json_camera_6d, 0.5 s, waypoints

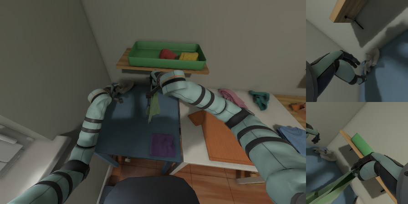R 2 -90 506, -14 30 94, -27 -93 26, 0, tips 14 39 102, 20 45 105, 4 44 104. L -243 -48 635, -7 32 94, 17 94 -31, 35, tips 13 -16 105, 18 -63 105, 3 -63 105. Base. Head -3 41. Camera 1353, 1 -65 -76
{"right": {"position": [0.002, -0.090, 0.506], "rotation": [-0.954, 0.216, -0.209, -0.267, -0.928, 0.260], "gripper": 0.000, "thumb": [0.014, 0.039, 0.102], "index": [0.020, 0.045, 0.105], "middle": [0.004, 0.044, 0.104]}, "left": {"position": [-0.243, -0.048, 0.635], "rotation": [0.983, -0.135, 0.123, 0.167, 0.937, -0.308], "gripper": 0.035, "thumb": [0.013, -0.016, 0.105], "index": [0.018, -0.063, 0.105], "middle": [0.003, -0.063, 0.105]}, "base": [0.000, 0.000, 0.000], "head": [-0.049, 0.719]}

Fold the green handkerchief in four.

{"right": {"position": [0.011, -0.127, 0.449], "rotation": [-0.980, 0.141, -0.141, -0.175, -0.947, 0.270], "gripper": 0.000, "thumb": [0.015, 0.052, 0.096], "index": [0.017, 0.033, 0.099], "middle": [0.004, 0.041, 0.102]}, "left": {"position": [-0.243, -0.048, 0.635], "rotation": [0.983, -0.135, 0.123, 0.167, 0.937, -0.307], "gripper": 0.035, "thumb": [0.013, -0.015, 0.105], "index": [0.018, -0.063, 0.105], "middle": [0.003, -0.063, 0.105]}, "base": [0.000, 0.000, 0.000], "head": [-0.049, 0.719]}
